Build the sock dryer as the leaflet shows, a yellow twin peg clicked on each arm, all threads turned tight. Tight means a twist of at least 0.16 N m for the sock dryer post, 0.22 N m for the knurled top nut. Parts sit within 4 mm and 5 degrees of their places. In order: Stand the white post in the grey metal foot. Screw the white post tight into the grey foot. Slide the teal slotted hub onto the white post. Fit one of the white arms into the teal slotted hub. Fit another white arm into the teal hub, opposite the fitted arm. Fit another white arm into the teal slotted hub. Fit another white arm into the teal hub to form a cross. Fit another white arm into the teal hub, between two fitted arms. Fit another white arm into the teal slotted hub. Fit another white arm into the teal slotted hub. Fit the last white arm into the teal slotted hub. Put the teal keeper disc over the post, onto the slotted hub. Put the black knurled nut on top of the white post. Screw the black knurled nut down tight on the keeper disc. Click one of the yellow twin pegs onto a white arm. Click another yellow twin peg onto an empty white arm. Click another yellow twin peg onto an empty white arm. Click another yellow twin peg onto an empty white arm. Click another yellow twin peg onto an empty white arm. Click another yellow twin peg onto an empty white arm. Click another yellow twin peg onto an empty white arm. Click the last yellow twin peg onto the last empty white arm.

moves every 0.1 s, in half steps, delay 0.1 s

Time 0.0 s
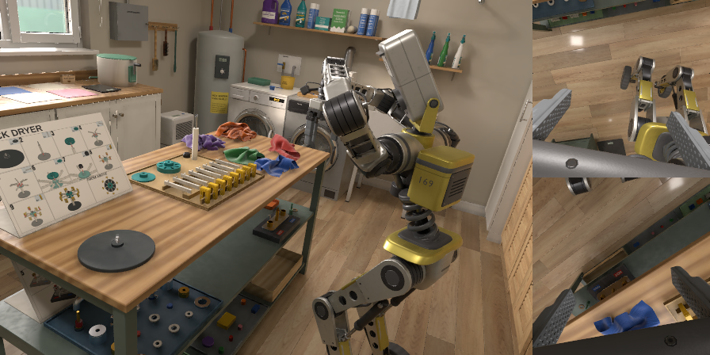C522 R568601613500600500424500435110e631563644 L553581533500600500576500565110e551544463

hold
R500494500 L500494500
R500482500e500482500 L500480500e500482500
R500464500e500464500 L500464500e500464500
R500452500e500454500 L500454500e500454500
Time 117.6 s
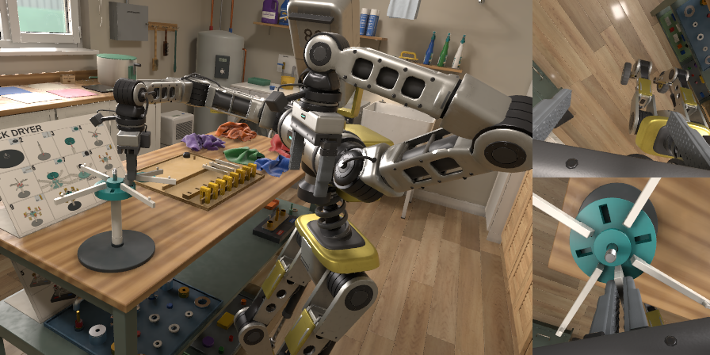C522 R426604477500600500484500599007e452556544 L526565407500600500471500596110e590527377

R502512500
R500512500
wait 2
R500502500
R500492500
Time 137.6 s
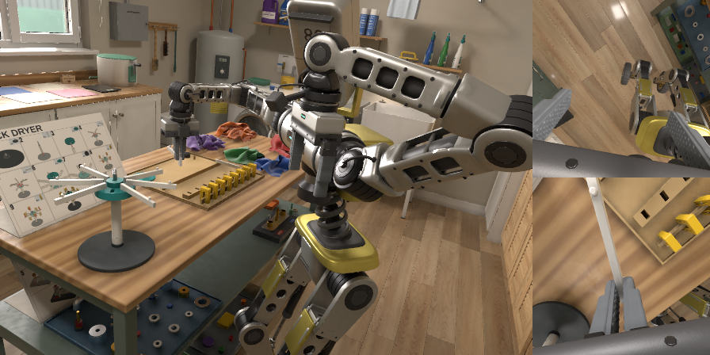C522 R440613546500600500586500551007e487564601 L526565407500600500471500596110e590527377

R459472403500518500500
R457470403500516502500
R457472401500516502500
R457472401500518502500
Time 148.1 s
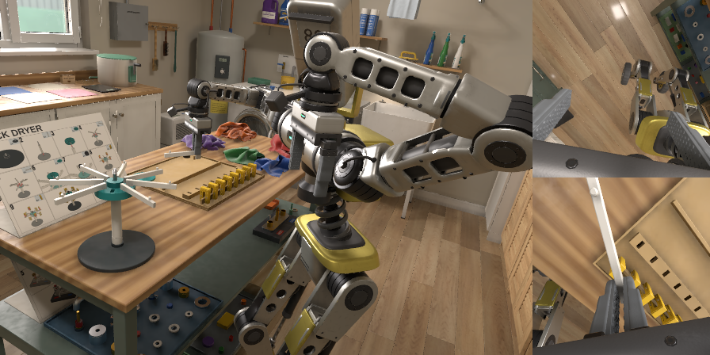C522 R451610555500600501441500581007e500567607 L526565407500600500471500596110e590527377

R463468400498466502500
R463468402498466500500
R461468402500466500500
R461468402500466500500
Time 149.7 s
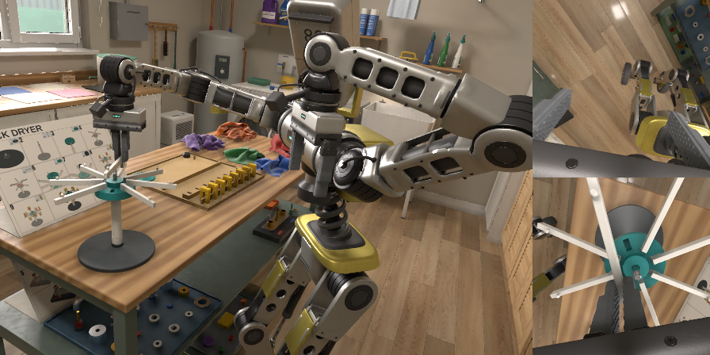C522 R419592469501600501400501492007e453551530 L526565407500600500471500596110e590527377

R486538470498482502500
R493526493
hold
R500502500500500500500
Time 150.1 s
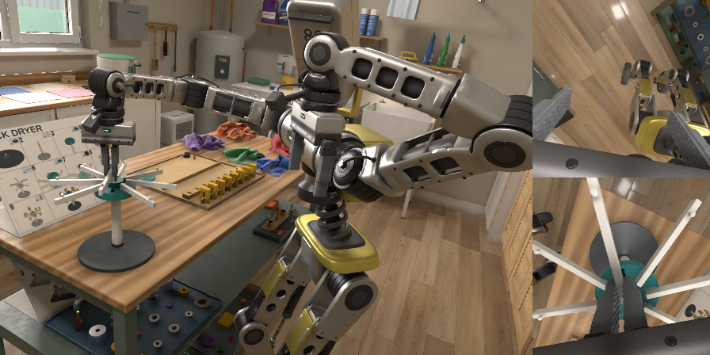C522 R417597465500600500401500484007e453554527 L526565407500600500471500596110e590527377

hold
R500504502
R500516502
R500530502
R500532500
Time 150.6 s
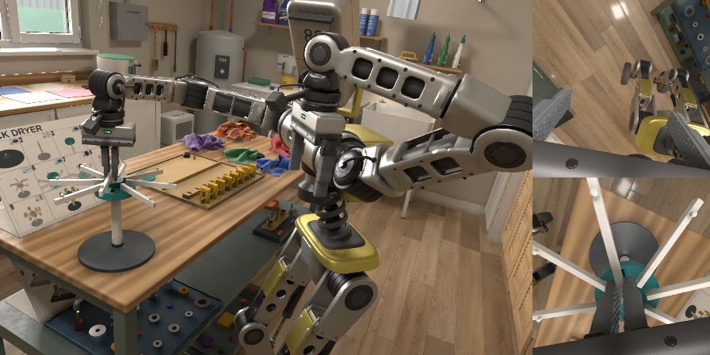C522 R417599465500600500401500484007e453555527 L526565407500600500471500596110e590527377

R500526500
R500520500
R500514500
R500508500
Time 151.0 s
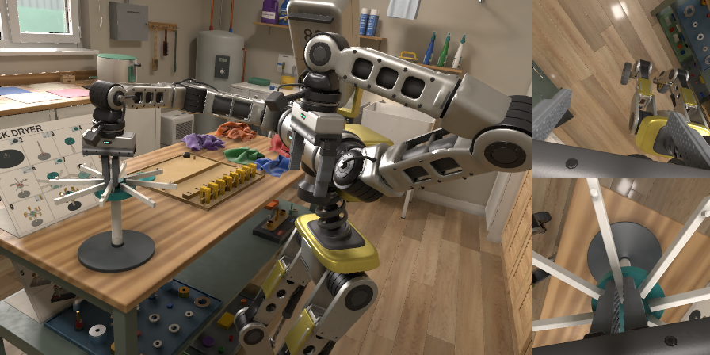C522 R417605465500600500401500484007e452558528 L526565407500600500471500596110e590527377

hold
hold
R500500500
R500502500
R500510500
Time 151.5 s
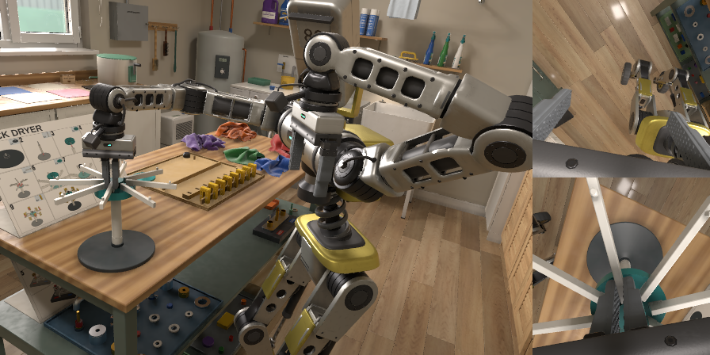C522 R417606465500600500401500484007e452558528 L526565407500600500471500596110e590527377

R500516500500500500510
R500512500
hold
hold
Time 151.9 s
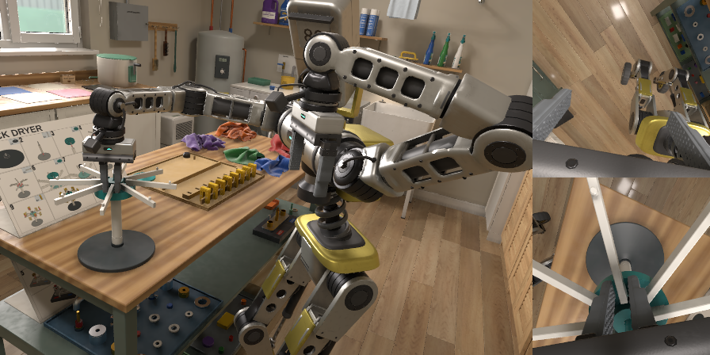C522 R417608465500600500401500484017e452560528 L526565407500600500471500596110e590527377

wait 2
R500478500
R499452504500500500540
R497430520502500500540
R494426540504500501530
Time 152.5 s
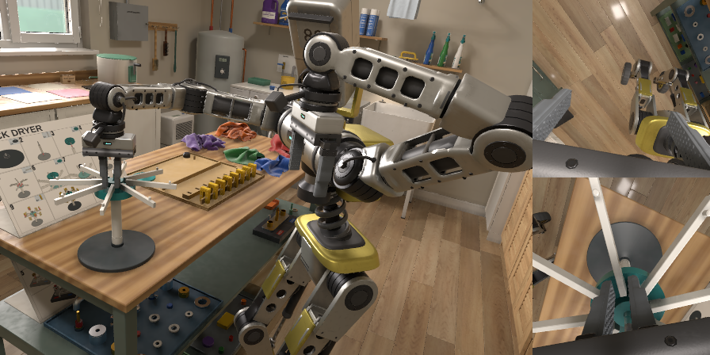C522 R417603465500600500401500484028e452557528 L526565407500600500471500596110e590527377

R488448569506500501500
R485478593506500501500
R483502607
R483514607504500501500
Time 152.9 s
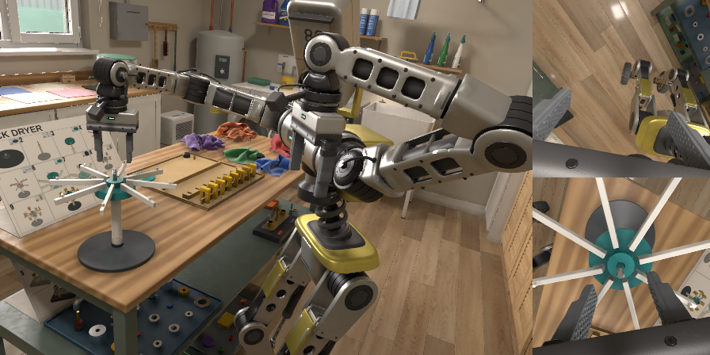C522 R415592482499600504401500484058e453552543 L526565407500600500471500596110e590527377

R483524605506500501500
R484528603506500499500e514508575
R484532601506500499500
R484534601506500501500
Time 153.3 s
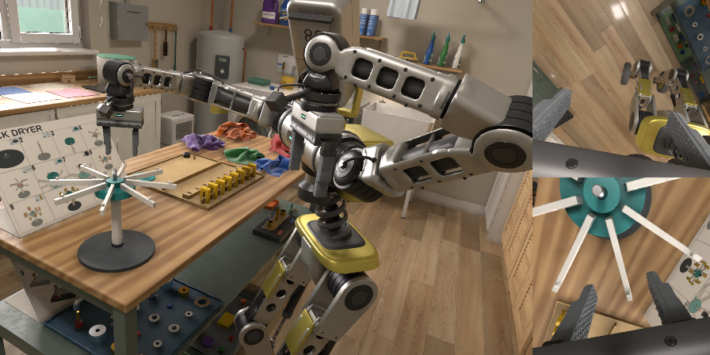C522 R412597502499600507401500484058e455554556 L526565407500600500471500596110e590527377

R486540599506500501500
R486542599
R484544599504500501500
R484542597506500501500
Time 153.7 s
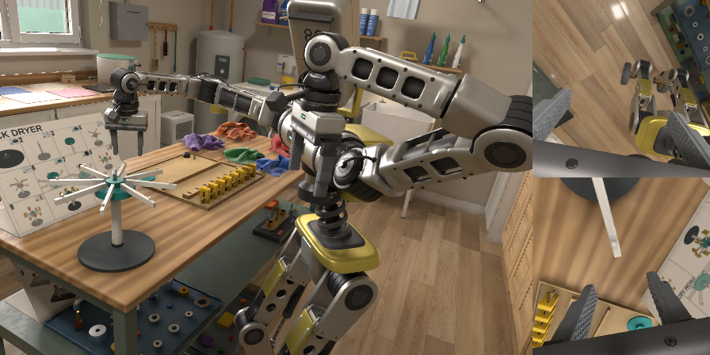C522 R409605524498599510401500484058e459558570 L526565407500600500471500596110e590527377

R484542597506500501500
R484544597506502501500
R484544597506502501500
R484544597506500501500
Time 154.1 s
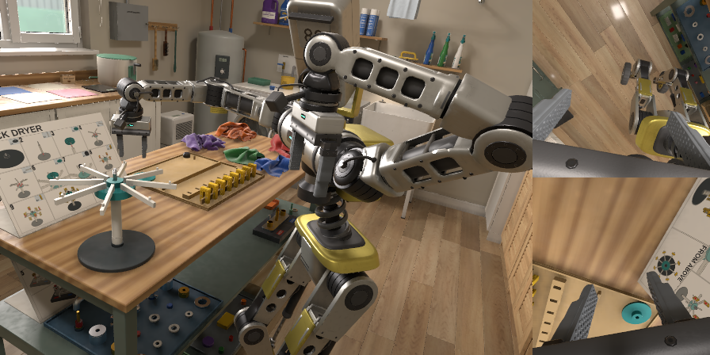C522 R405616547498599515401500484058e466564582 L526565407500600500471500596110e590527377

R484544597
R484544597504500503500
R484544599506500503500
R484544597506500501500
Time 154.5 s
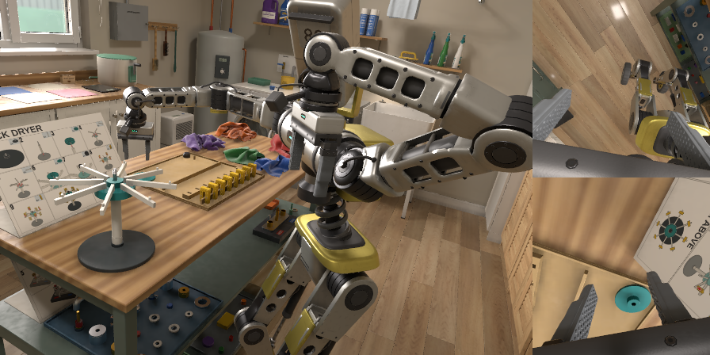C522 R402625569497598518401500484058e470567587 L526565407500600500471500596110e590527377

R484544597506500501500
R484544597506500503500
R485546595506500503500
R486548587
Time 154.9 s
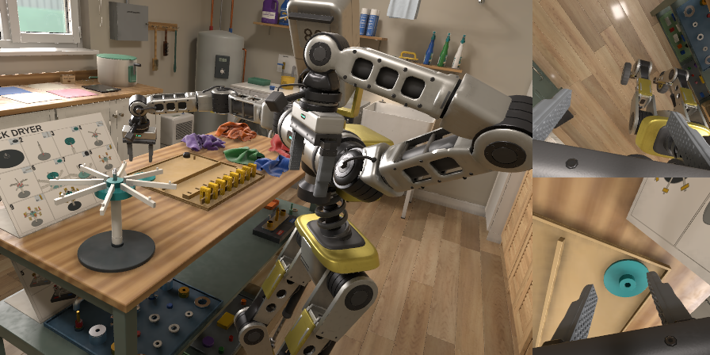C522 R398635590497598522401500484058e471571588 L526565407500600500471500596110e590527377

R489544561504500501500
R493536535
R498520516
hold
